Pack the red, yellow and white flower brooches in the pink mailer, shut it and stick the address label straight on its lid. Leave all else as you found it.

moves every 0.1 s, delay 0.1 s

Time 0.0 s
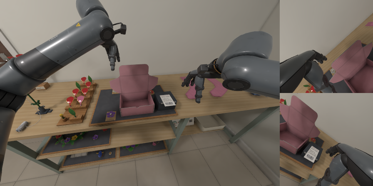C537 R560562336499600500497500600096t517487622i529606624m506607625r482607621e622527244 L468541369501600500504500400096t517513622i529394623m506393625r482393621e405538296

hold
R500498500 L500498500
R500493500e500493500 L500493500e500493500
R500487500e500486500 L500487500e500486500
R500481499e500481500 L500481499e500481500
R500476499e500479500 L500476499e501478500
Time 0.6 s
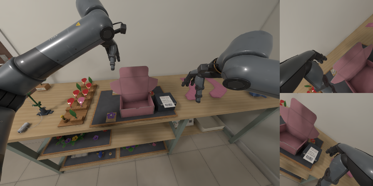C537 R560561336499600500497500600096t517487622i529606624m506607625r482607621e622528244 L468540369501600500504500400096t517513622i529394623m506393625r482393621e405539296

R500474500e500478500 L500474500e501477501
R500476500e500478500 L500476500e501478500
R500478500e500479500 L500478500e500479500
R500479500e500479500 L500479500e500479500
R500479500e500479500 L500480500e500479500
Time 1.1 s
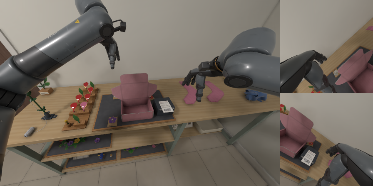C537 R560560336499600500497500600096t517487622i529606624m506607625r482607621e622527244 L468539369501600500504500400096t517513622i529394623m506393625r482393621e406538296

R500480500e500479500 L500480500e500479500
R500480500e500479500 L500480499e500480500
R499479500e500479500 L500479499e500479500
R499479499e500480500 L500479500e500479500
R500480499e500480500 L500479500e500480500
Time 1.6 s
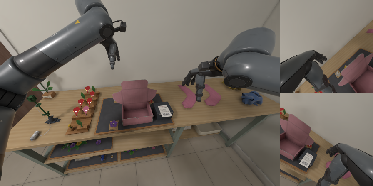C537 R560560336499600500497500600096t517487622i529606624m506607625r482607621e622527244 L468539369501600500504500400096t517513622i529394623m506393625r482393621e406538296

R500480500e500479500 L500480500e500480500
R500481500e500479500 L500482500e499480500
R500485500e501480499 L500485500e498482499
R500492500e501488499 L500491500e498489499
hold
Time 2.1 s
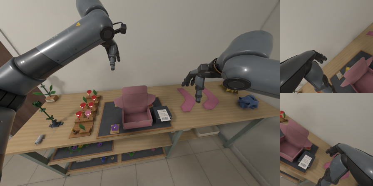C537 R560562336499600500497500600096t517487622i529606623m506607625r482607621e622527244 L468541369501600500504500400096t517513622i529394623m506393625r482393621e406539296

hold
hold
hold
hold
hold
R502499500
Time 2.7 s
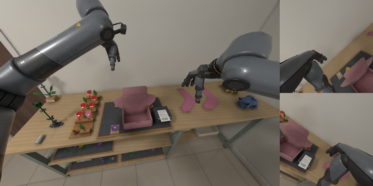C537 R560562336499600500497500600096t517487622i529606623m506607625r482607621e622527244 L468541369501600500504500400096t517513622i529394623m506393625r482393621e405538296

R505498501 L500500500
R508497502
R511497503500499500500
R514497504500498500500
R516497504500498500500e505511497
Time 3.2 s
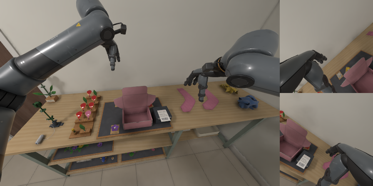C537 R564561337499600500496500600096t517487622i529606623m506607625r482607621e623528243 L468541369501600500504500400096t517513622i529394623m506393625r482393621e405538296

R517497505501497500500e505514498
R517496506501496500500e505515500 L500500500
R517499506500495501500e504515502
R514500507500493502500e504516503
R511503507499492502500e504518506
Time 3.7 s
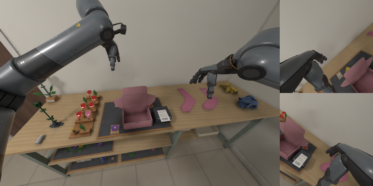C537 R573560340498600501488499599096t517487622i529606623m506607625r482607621e625535242 L468541369501600500504500400096t517513622i529394623m506393625r482393621e405538296

R507503508500491501500e503518509
R503504509500489501500e502518512
R498506510500488502500e501519515
R493506511500486502500e499518520
R488506512500485501500e498515521
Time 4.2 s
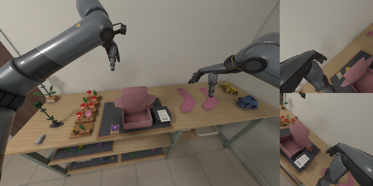C537 R574563345495600499468499595096t517487622i529606623m506607625r482607621e627545247 L468541369501600500504500400096t517513622i529394623m506393625r482393621e405538296

R485505512500485500500e496511524
R482504511501485499500e495511524
R480504510501485499500e494508523
R480503509501486499500e493505520
R480502507501487499500e493502518
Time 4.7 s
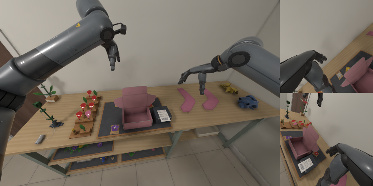C537 R565565351496600498443500582096t517487622i529606623m506607625r482607621e625551260 L468541369501600500504500400096t517513622i529394623m506393625r482393621e405538296

R482502506501489499500e494501516 Le500501500
R484501505501490499500e494499515
R487500504501492499500e495499511 Le500499500
R490500502501494499500e496499509
R494500501501496499500e498500504
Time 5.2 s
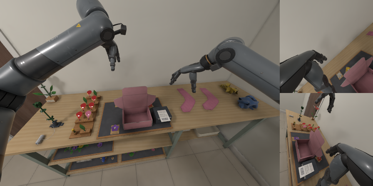C537 R557566354499600499428500570096t517487622i529606623m506607625r482607621e622551269 L468541369501600500504500400096t517513622i529394623m506393625r482393621e405538296

hold
hold
R500500500
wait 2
B501500495
B505500482
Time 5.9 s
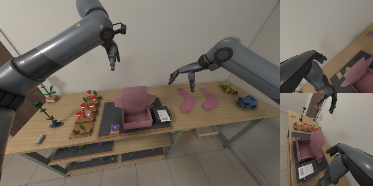C537 R555566354500600500426500568096t517487622i529606623m506607625r482607621e621551270 L468541369501600500504500400096t517513622i529394623m506393625r482393621e405538296

R501500499 L501500500 B509500464
B512499449
L505501502 B515499438
R504500501 L504500501 B517499432
R502500500 B518499430
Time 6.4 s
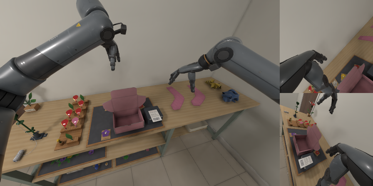C537 R556566354500600500427500568096t517487622i529606623m506607625r482607621e621551270 L468541369501600500504500400096t517513622i529394623m506393625r482393621e406538296

B518499431
B516499437
B513499446
B510499459
B507500475
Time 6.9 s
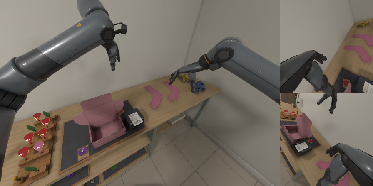C537 R556566354500600500427500568096t517487622i529606623m506607625r482607621e621551269 L468541369501600499504499400096t517513622i529394623m506393625r482393621e405538296

R497498499 L497499498
B502500509
B505500525
R498500500 L497500500 B510500540
L497501502 B513500552
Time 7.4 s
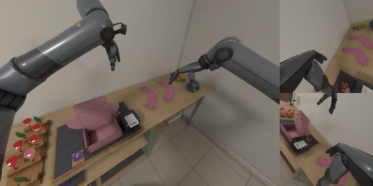C537 R555566354500600500426500568096t517487622i529606623m506607625r482607621e621551271 L468540369501600500504500400096t517513622i529394623m506393625r482393621e405538297

R497502503 B516501562
L497501501 B518501570
R497499500 B519501573
B519501574
B518501572
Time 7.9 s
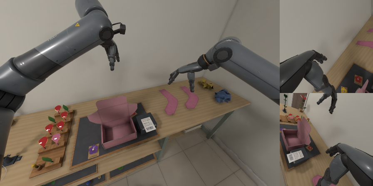C537 R555566354500600500426500568096t517487622i529606623m506607625r482607621e621551270 L467541369501600500504500400096t517513622i529394623m506393625r482393621e405538296

B516501566
B514501557
R501499498 B512501545
L501499498 B508500530
L503499499 B504500514
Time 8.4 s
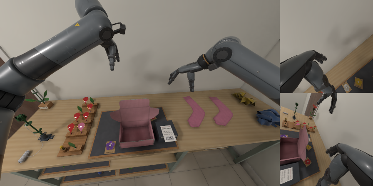C537 R555566354500600500426500568096t517487622i529606623m506607625r482607621e621551270 L467541369501600500504499400096t517513622i529394623m506393625r482393621e405538296

R504500498
hold
hold
hold
L499501501
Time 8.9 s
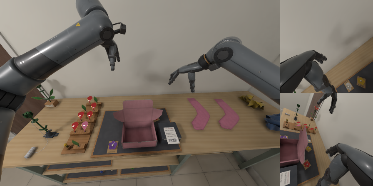C537 R555566354500600500426500568096t517487622i529606623m506607625r482607621e621551271 L468540369501600500504500400096t517513622i529394623m506393625r482393621e405538296

hold
hold
hold
hold
L499503500500501500500m500501500r500501500
